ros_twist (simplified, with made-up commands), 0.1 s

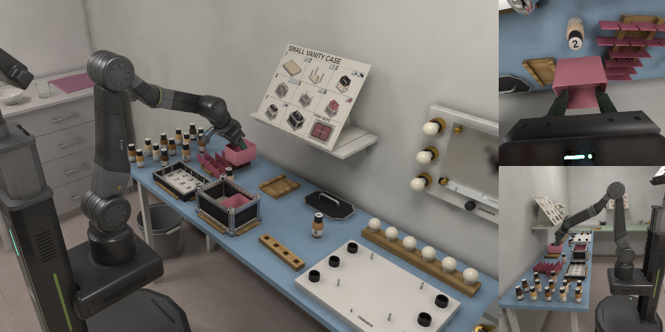R 585 -54 153, 53 -3 -85, 6 100 0, 52. Base. Camera -386 -1127 908, 60 63 -50, 73 -69 0

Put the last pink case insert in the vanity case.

twist: {linear: {x: -0.209, y: -0.095, z: 0.062}, angular: {x: 0.00, y: 0.00, z: 0.09}}
gripper: {position: 0.055}
cmd_vel: {linear: {x: 0.000, y: 0.000}, angular: {z: 0.00}}
